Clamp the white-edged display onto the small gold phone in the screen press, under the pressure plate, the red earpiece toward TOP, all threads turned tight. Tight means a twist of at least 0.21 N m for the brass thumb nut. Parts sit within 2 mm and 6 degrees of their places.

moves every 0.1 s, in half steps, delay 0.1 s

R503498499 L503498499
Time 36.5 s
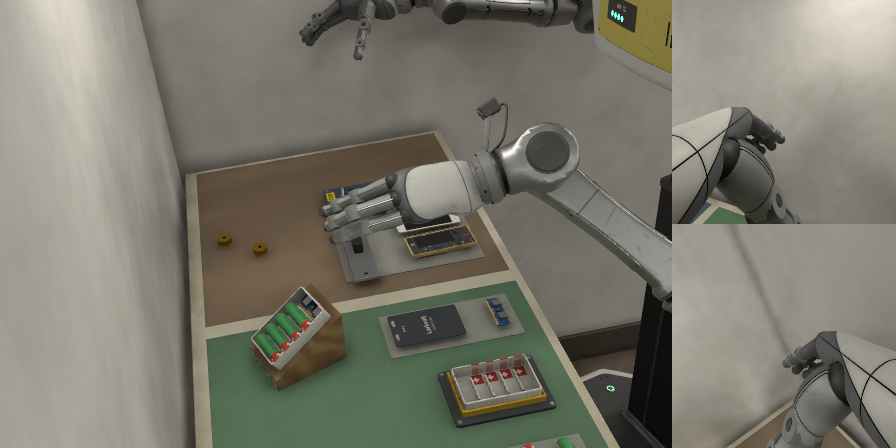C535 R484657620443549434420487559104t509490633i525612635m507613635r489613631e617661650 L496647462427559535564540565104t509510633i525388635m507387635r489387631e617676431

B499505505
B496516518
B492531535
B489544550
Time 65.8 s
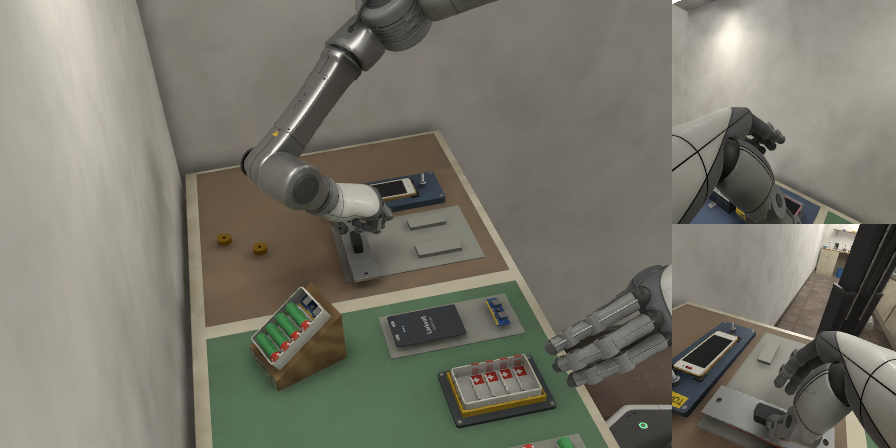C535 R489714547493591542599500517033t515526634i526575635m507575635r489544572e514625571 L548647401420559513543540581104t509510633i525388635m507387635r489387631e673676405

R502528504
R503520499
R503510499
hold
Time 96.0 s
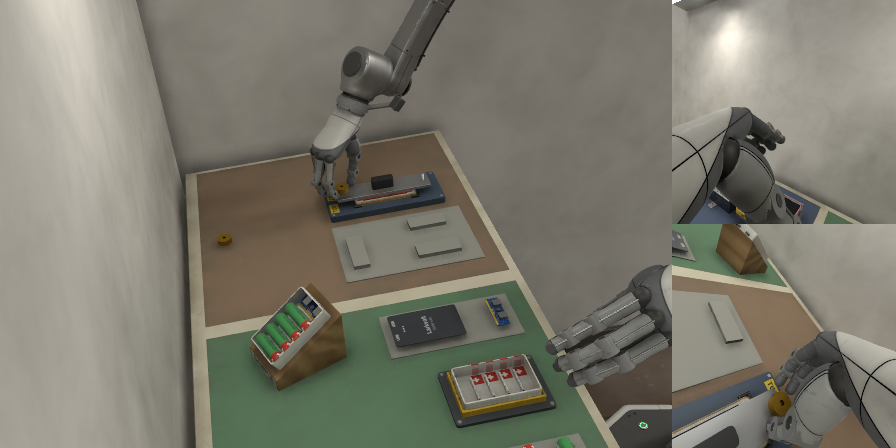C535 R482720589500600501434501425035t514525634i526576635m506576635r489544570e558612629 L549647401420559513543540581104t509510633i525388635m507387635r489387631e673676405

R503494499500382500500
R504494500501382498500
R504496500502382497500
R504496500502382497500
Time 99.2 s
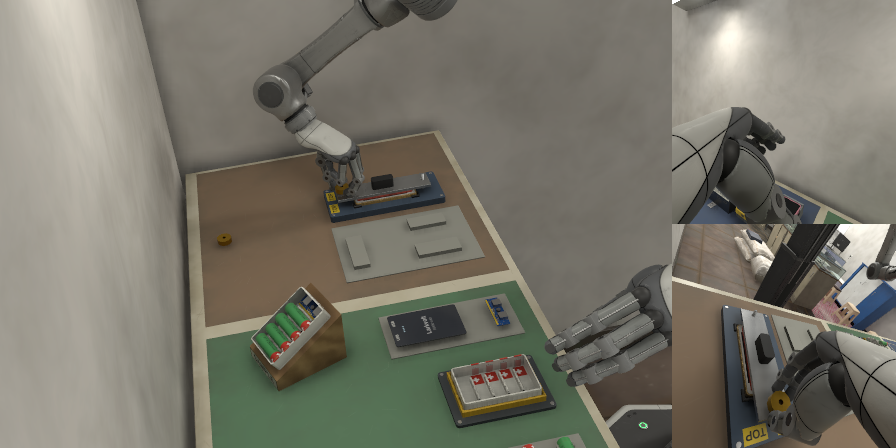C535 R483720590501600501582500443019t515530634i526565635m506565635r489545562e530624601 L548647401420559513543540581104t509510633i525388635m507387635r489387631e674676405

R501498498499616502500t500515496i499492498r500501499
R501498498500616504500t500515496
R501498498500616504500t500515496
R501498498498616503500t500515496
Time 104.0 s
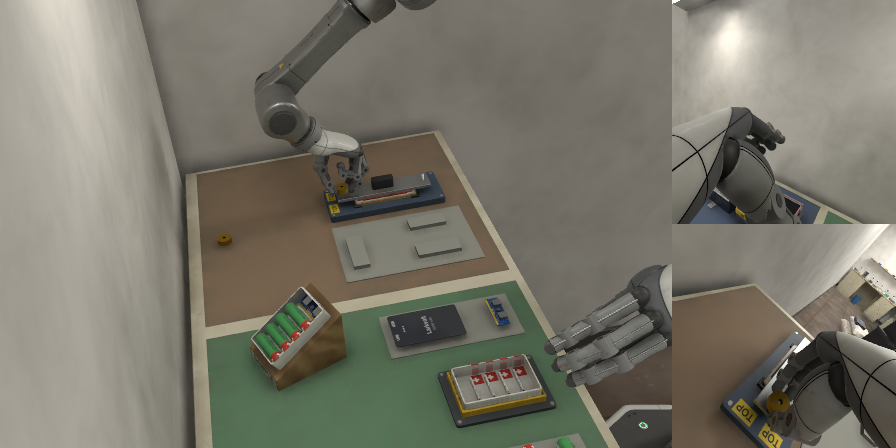C535 R483720590500600500596500527019t515530634i526566635m507565635r489544564e523618595 L548647401420559513543540581104t509510633i525388635m507387635r489387631e673676405

R501498498499618502500t500514496m499492497r500501498
R501498498499618502500t500515496
R501498498499618502500t500515496r500502499
R501498498499618502500t500515496
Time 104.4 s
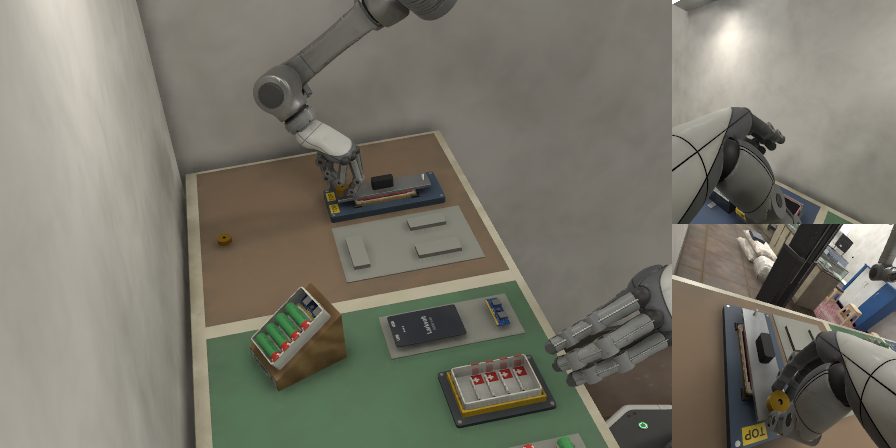C535 R483720590500600501583500444019t515530634i526566635m506565635r489545561e530624601 L548647401420559513543540581104t509510633i525388635m507387635r489387631e674676405

R501498498499618502500t500515496m500493497
R500498500499618502500t500515496
R500498500498618503500t500515496
R502498501498620503500t500515496
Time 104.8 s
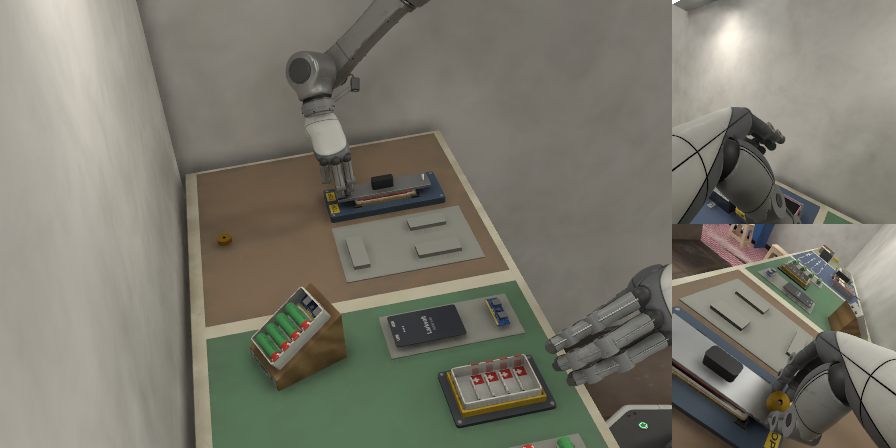C535 R482720589501600501511501401019t515530634i526566635m506564635r489547560e543619617 L548647401420559513543540581104t509510633i525388635m507387635r489387631e674676405

R502498501498620503500t500515496
R502498501499610502500t500508498i499496499m500497499
R503498499501594503500t500501500i500501500m500500501
R503498499501566503500t500499500m500501500
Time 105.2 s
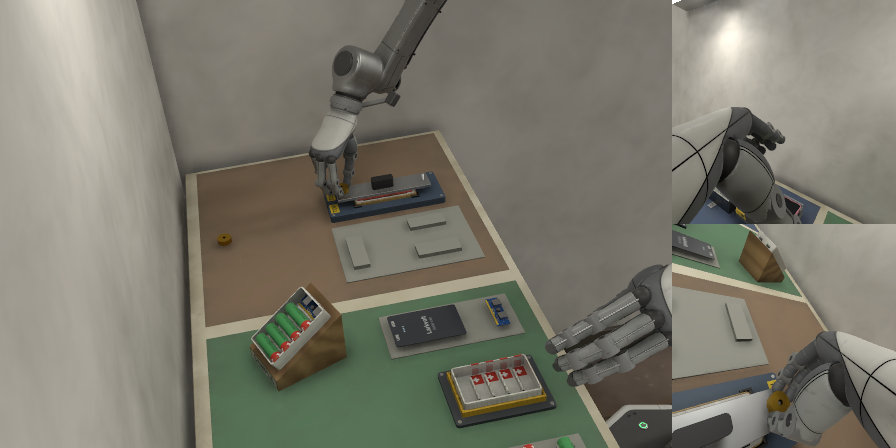C535 R482720590501600500432501426019t515530634i526566635m506564635r489547560e557611629 L549647401420559513543540581104t509510633i525388635m507387635r489387631e673676405

R504498500499530502500i500501500
R505498499499508502500i500501500m500501499
Rt500499500i500501500
R503498499t499495500i500505500m500505500
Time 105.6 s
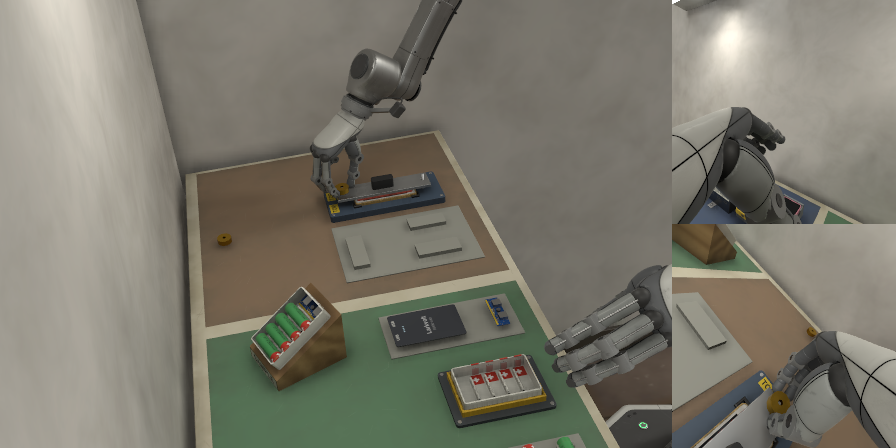C535 R482720590501600500414500450023t515528634i526567635m506566635r489547560e561611631 L548647401420559513543540581104t509510633i525388635m507387635r489387631e673676405

Rt499494500i500507500m500511500r500498505
Rt499497500i500507500r500497507
Rt500501500m500505500r500497507
R503498499500482500500r500499506
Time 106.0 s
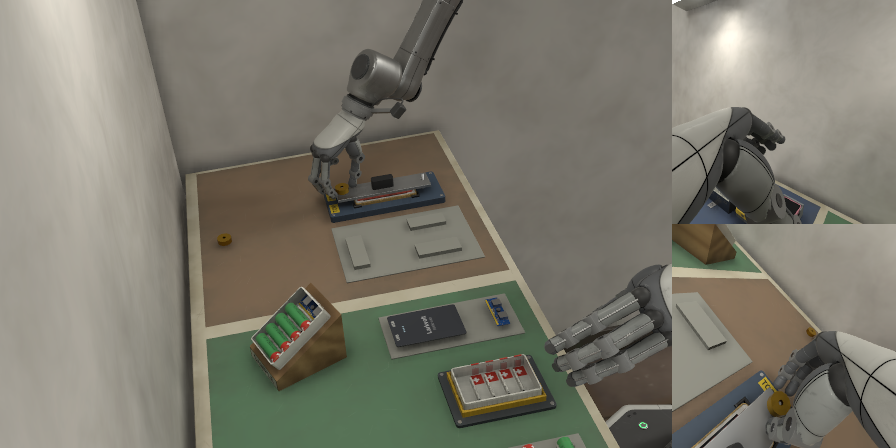C535 R482720590500600500414500450036t514523634i526574635m506576635r489545565e561611631 L548647401420559513543540581104t509510633i525388635m507387635r489387631e673676405

R503498499500452500500
R503496499500422500500t500501500r500500503
R504496498500398500500
R503496499500386500500
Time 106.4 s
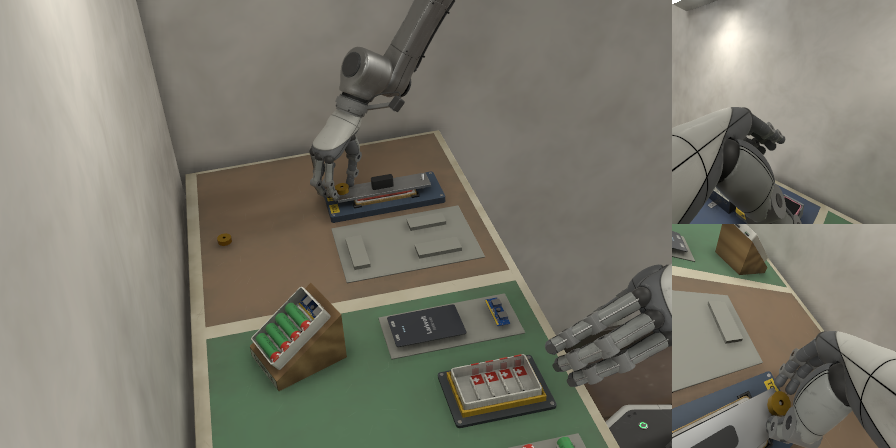C535 R482720589500600500434500425035t514525634i526576635m506576635r489543571e557612629 L548647401420559513543540581104t509510633i525388635m507387635r489387631e673676405

R504496500501382498500
R504496500501382498500
R504496500501382498500
R504496500502382497500
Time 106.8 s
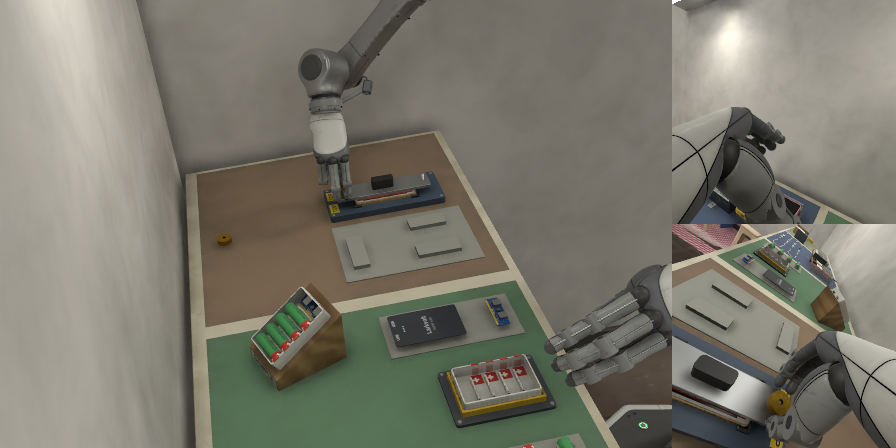C535 R482720589499600500513500401034t514525634i526576635m506576635r489543571e544619617 L548647401420559513543540581104t509510633i525388635m507387635r489387631e673676405

R505494499502382497500
R505494499502382497500
R504494500503382499500
R502496501503382499500
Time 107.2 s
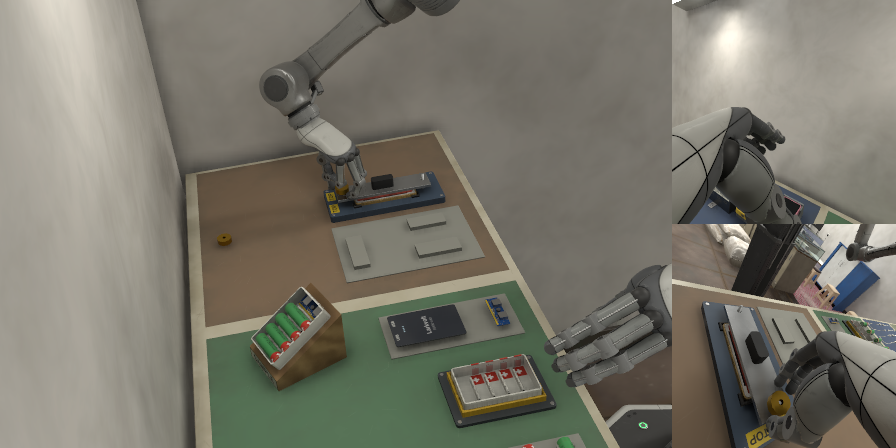C535 R483720590499600499584500446034t514525634i526576635m506576635r489543571e530624601 L548647401420559513543540581104t509510633i525388635m507387635r489387631e673676405

R503496502504382498500
R503496502504382498500t500503500i500498500m500497500
R502496501501382498500t501504500i500496500m500496500
R502496501501382498500t501504500m500496500
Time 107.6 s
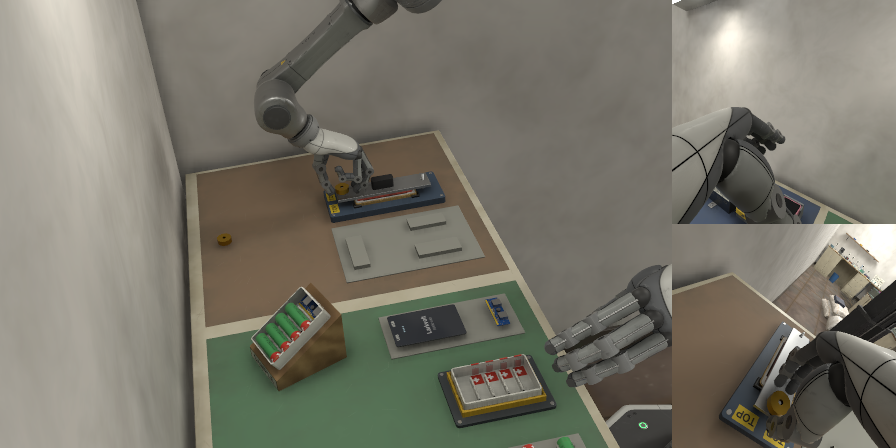C535 R483720590500600500596500529033t515526634i526575635m506576635r489543571e523618595 L548647401420559513543540581104t509510633i525388635m507387635r489387631e674676405

R501496503502382501500t501504500i500496500m500496500
R500496500500392500500t500499500i500496500m500496500
R503496499500408500500i500496500m500496500
R503498499500432500500i500496500m500496500
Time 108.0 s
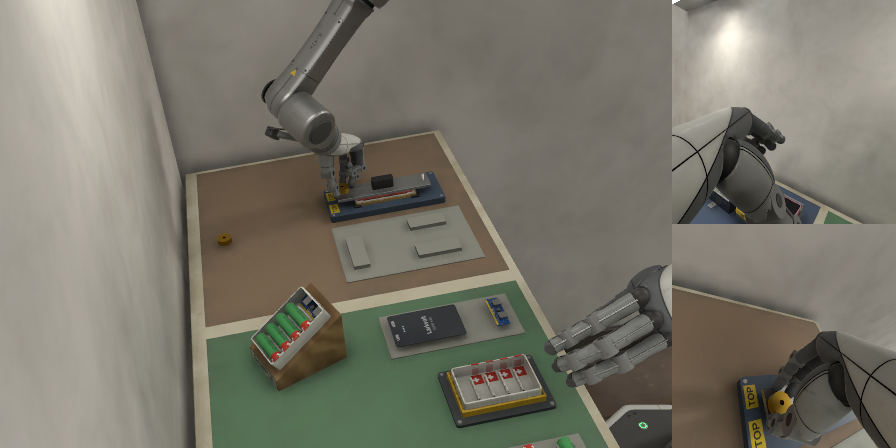C535 R482720590500600500542500591026t515528634i526570635m506570635r489543571e522607597 L548647400420559513543540581104t509510633i525388635m507387635r489387631e674676405

R503498499500458500500i500496500m500496500
Ri500496500m500496500
R503496499502506501500i500495500m500501500
R504496498502530501500t500505499i499499499m500499499
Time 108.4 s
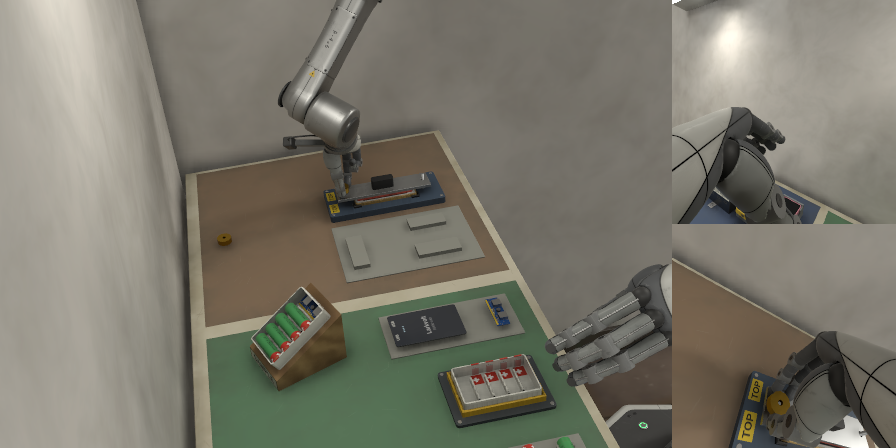C535 R482720591500600500509500600023t515527634i526566635m506566635r489543571e523603599 L548647401420559513543540581104t509510633i525388635m507387635r489387631e673676405

R504498498500554500500t501512497i499497498m500496498r500501497
R504498498500578500500t501517496i498494497m500493497r500500497
R504498498500600500500t501516496i498492497m500493497r500500497
R505498499499612502500t501515496i498491497r500500497
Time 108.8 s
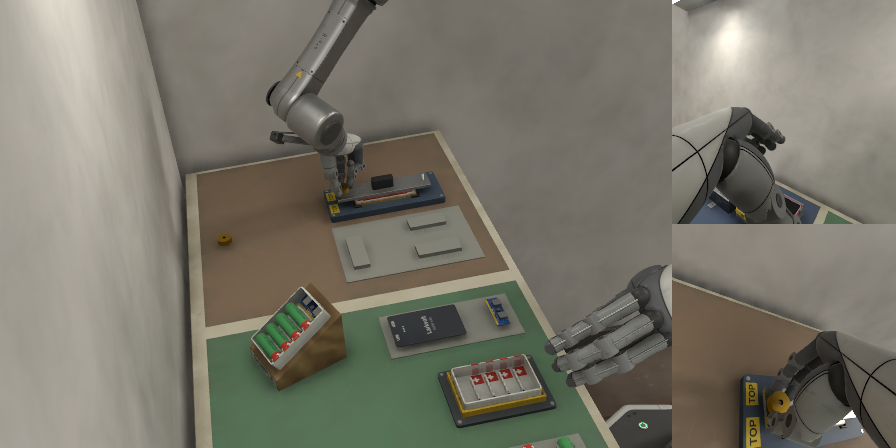C535 R483720590500600500545499589020t515530633i526566635m507566635r489544569e522608597 L548647401420559513543540581104t509510633i525388635m507387635r489387631e673676405

R505498499499616502500t500514496r500500497
R504498498500616500500t500514496r500500497
R504498498500616500500t500514496r500501497
R504498498499616502500t500514496r500501497
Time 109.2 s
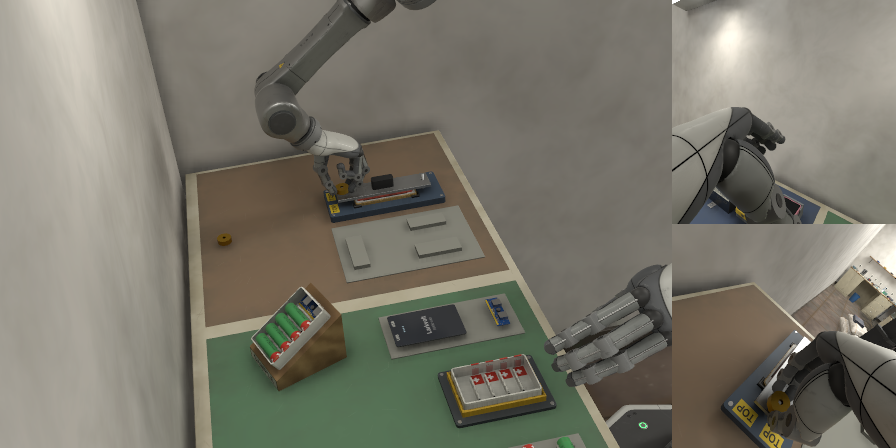C535 R483720590500600501597499525019t515530633i525566635m507565634r489544566e523618594 L548647401420559513543540581104t509510633i525388635m507387635r489387631e674676405

R504498498499614502500t500514497r500501497
R502498497499614502500t500514497r500501497
R501498498499616502500t500514497
R501498498501616503500t500515496r500501499
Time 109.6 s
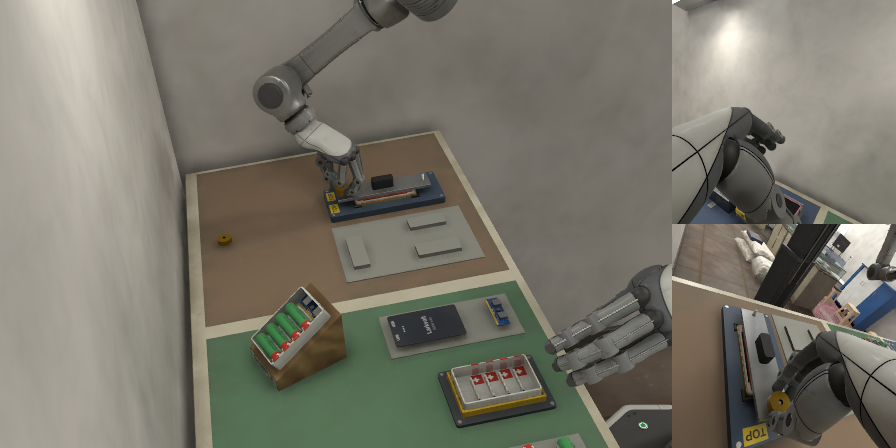C535 R483720590501600501582500443019t515530634i525566635m507565634r489545562e530625600 L548647401420559513543540581104t509510633i525388635m507387635r489387631e674676405

R501498498501616503500t500514496r500501499
R501498498498616503500t500514496
R501498498498616503500t500514496
R501498498500616504500t500515496i499492498
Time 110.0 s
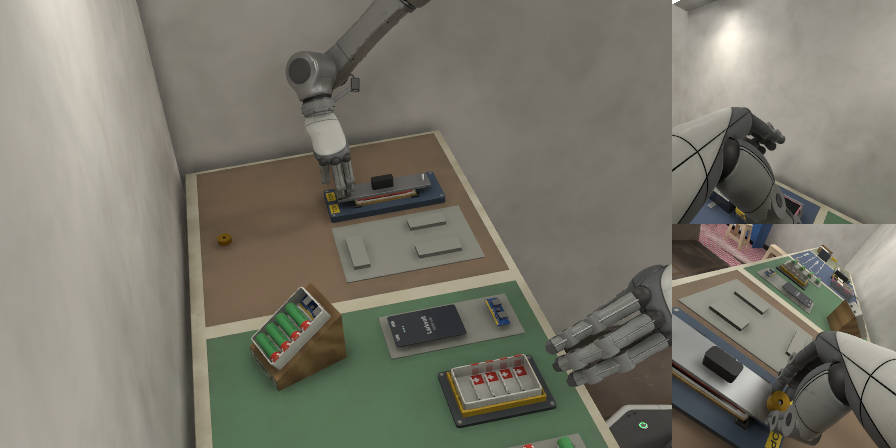C535 R482720589502600501510501400019t515530634i525566635m507565634r489546560e544619617 L548647401420559513543540581104t509510633i525388635m507387635r489387631e674676405

R501498498500616504500t500515496
R501498498501608503500t500508498i499496499m500497499
R503498499501594503500t500501500i499500500m500501500
R503498499502564504500t500499500i500501500
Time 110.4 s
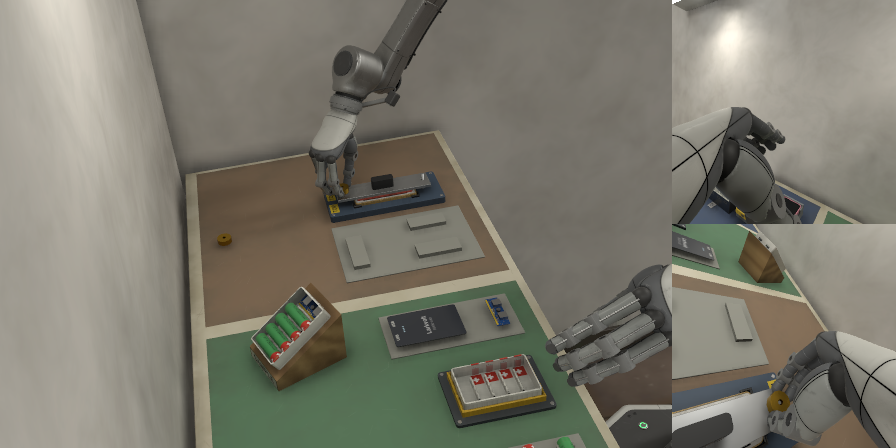C535 R482720590502600500432501427019t515530634i526566635m507565634r489546560e557611629 L549647401420559513543540581104t509510633i525388635m507387635r489387631e673676405

R504498498501530503500m500501500
Rt500499500i500501500m500501500
Ri500502500m500502500
R504498498502498501500t499496500i500505500m500505500r500500501
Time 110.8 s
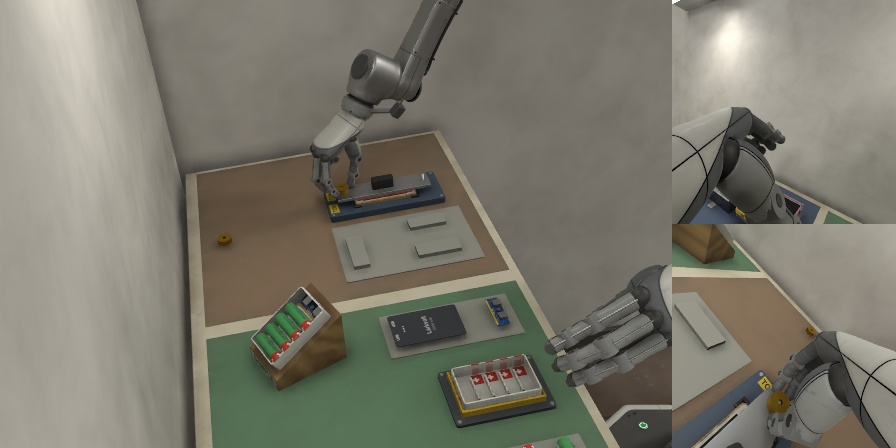C535 R482720590501600499413500450023t515528634i526567635m507566634r489546560e561611631 L548647401420559513543540581104t509510633i525388635m507387635r489387631e673676405

Rt499495500i500507500m500508501r500498505
R503496499t499496500i500506500m500507501r500497507
Rt500499500r500497507
Rt500502500m500502500r500499506
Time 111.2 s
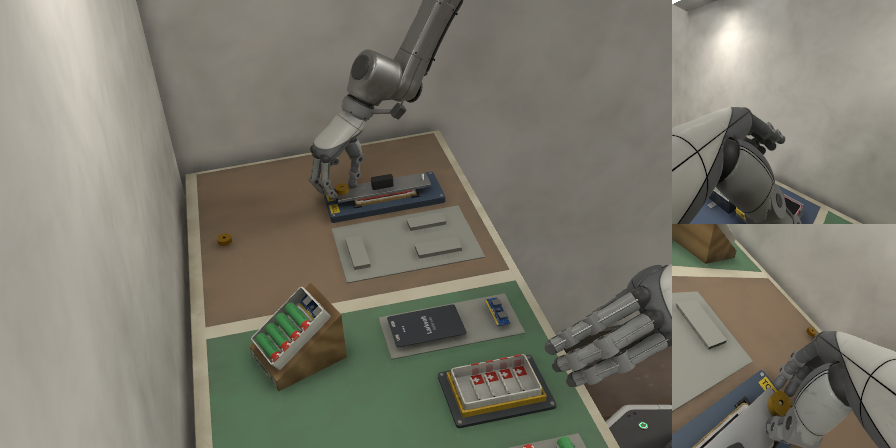C535 R482720590501600500413501450034t514524634i526574635m507574635r489544564e561611631 L548647401420559513543540581104t509510633i525388635m507387635r489387631e673676405

Ri500501500r500500504
R503496499
Rr500500501
Rr500500501
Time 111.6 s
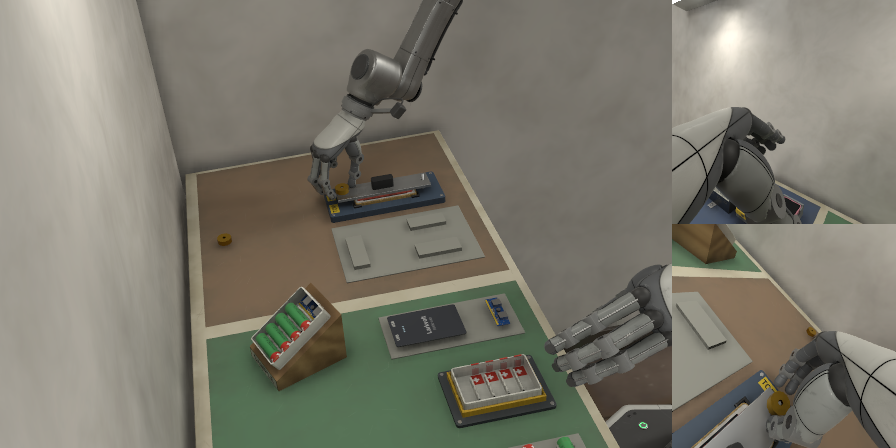C535 R482720590500600500414500450034t514525634i526576635m507576635r489543571e561611631 L548647401420559513543540581104t509510633i525388635m507387635r489387631e673676405

hold
R503498499500494500500
R503498499500468500500
R503498499500436500500
R503498499500408500500
